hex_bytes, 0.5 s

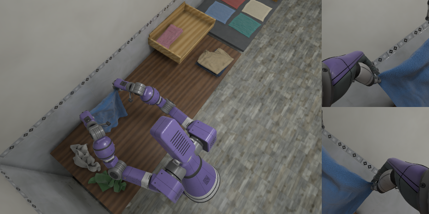R -287 1167 660, -43 87 22, -78 -49 40, 0, tips 15 39 125, 20 55 127, 4 52 126, -12 47 122. L -446 1170 455, -32 88 36, 58 48 -66, 0, tips 17 -38 125, 24 -53 126, 5 -53 126, -13 -47 121. Base. Camera 1583, 2 91 41, 100 -2 0

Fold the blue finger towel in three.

7679B45E652983D77EFFF8008008008008008008008008008008008008526105F4AD685386FFFF800800800800800800800800800800800800800800800
